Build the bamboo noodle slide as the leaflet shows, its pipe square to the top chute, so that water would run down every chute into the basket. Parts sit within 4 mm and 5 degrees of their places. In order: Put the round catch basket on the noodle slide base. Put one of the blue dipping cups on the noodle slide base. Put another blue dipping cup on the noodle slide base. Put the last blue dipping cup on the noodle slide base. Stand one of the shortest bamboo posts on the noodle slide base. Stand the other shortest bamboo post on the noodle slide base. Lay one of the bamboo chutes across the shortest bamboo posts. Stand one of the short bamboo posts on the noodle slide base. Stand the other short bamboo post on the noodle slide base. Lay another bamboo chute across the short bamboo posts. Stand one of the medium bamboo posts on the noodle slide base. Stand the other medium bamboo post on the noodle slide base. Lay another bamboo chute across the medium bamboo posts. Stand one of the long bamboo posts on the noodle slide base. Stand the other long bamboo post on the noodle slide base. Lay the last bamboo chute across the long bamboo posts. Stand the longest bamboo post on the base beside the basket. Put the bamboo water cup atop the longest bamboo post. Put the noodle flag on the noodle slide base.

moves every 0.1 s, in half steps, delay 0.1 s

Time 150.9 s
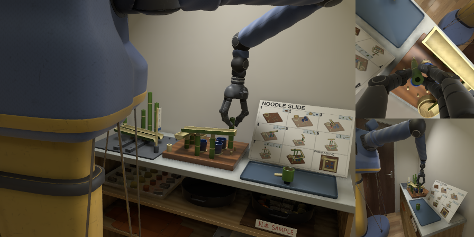C514 R565585597496600497403495476009t500484675i515516677m485515677e615450515

R501504487
R500502492
R500500494
R499500496
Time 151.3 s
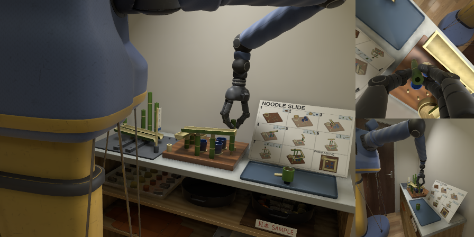C514 R566586595496600497403495476009t500484675i515516677m485515677e616451513

R497504497e504518493
R497506497e504526493
R499506499e506526491
R497508500e503518497
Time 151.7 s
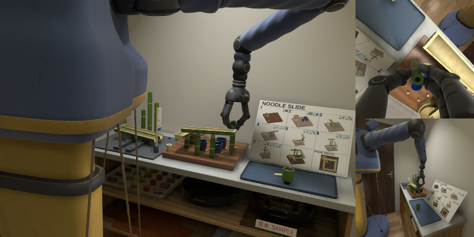C514 R566588595496600497403495476009t500484675i515516677m485515677e617454512

R496516499e501514501
R496518499e499508507
R497514500
R499508499t500520491i500481492
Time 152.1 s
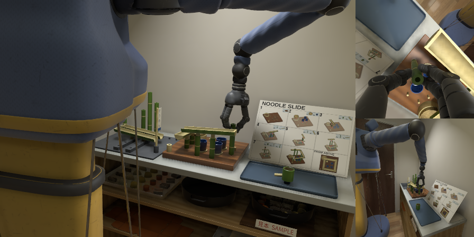C514 R566592595496600497403495476009t500484675i515516677m485515677e616456514

R497500497501500501500
R497496497
hold
Rt500516493i500486494m500488495
